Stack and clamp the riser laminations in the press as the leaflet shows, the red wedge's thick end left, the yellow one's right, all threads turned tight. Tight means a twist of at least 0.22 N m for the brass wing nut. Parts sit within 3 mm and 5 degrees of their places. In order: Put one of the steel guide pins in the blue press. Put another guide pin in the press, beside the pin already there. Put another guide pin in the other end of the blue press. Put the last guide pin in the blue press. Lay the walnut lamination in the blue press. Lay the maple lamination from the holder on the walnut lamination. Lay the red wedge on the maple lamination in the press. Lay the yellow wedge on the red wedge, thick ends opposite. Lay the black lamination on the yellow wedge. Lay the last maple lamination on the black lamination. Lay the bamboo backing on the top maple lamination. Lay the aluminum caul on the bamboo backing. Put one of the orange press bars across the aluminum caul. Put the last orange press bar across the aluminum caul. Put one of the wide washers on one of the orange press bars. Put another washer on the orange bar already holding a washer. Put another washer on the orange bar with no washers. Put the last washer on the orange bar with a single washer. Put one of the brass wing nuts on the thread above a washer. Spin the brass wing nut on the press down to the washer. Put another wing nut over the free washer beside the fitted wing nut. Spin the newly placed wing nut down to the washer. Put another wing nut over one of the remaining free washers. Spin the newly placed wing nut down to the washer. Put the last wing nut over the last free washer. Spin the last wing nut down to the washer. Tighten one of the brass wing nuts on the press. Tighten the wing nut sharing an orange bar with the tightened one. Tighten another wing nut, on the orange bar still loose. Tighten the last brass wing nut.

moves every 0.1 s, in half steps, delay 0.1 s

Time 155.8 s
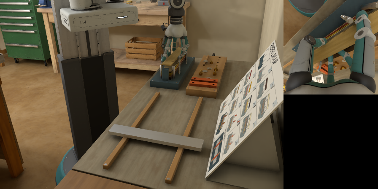C526 R536607572498600496594500465046t500470647i594468643m518525647r481525647l404468643e489454578

R498506500504500498500
R498506500504500498500
R496506498
R496506498502500500500
hold
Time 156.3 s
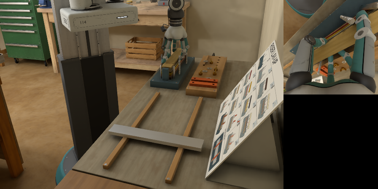C526 R536609572500600498594500465046t500470646i594468643m518525647r481525647l404468643e490455577

R498500500
hold
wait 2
R498502500
R498504500
hold
